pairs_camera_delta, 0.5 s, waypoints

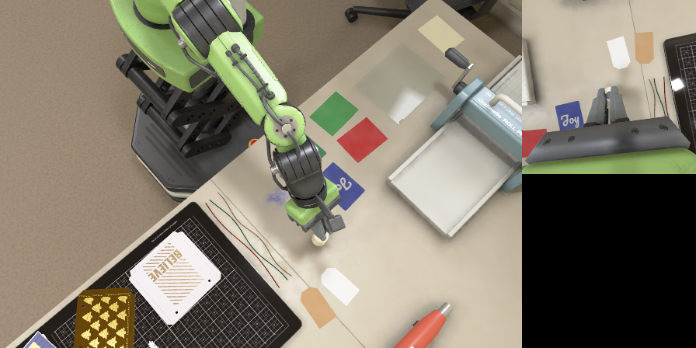R 126 114 899, 30 62 73, -75 62 -23, 10. Camera 969, 0 -34 -94

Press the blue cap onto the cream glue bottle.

position x=+0 y=-2 z=-6 rotation rx=+0.2 ry=-0.4 rz=+0.1 grip=-10
